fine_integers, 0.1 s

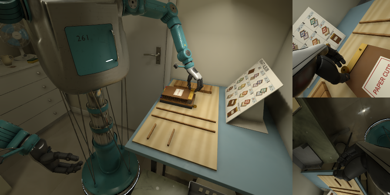R 369 -242 116, 70 72 -2, -4 1 -100, 24, tips 15 27 124, 21 67 125, 5 66 125. L 320 519 92, 0 -1 -100, -100 -8 0, 29, tips 15 -25 124, 24 -69 125, 6 -69 125. Base. Camera 741 -268 540, -64 57 -52, 67 74 -1
36930,-24228,11587,-14880,6387,-5676,2416,1474,2725,12448,2146,6658,12512,456,6625,12534,32040,51927,9250,23021,-21344,80,2935,1475,-2468,12427,2378,-6880,12507,607,-6927,12527,0,0,0

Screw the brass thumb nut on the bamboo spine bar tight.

36929,-24230,11585,-14882,6389,-5674,2460,1471,2737,12448,2128,6702,12519,461,6562,12529,32044,51943,9150,27644,-15063,22,2932,1537,-2462,12354,2377,-6817,12504,605,-6873,12521,-7,-2,1
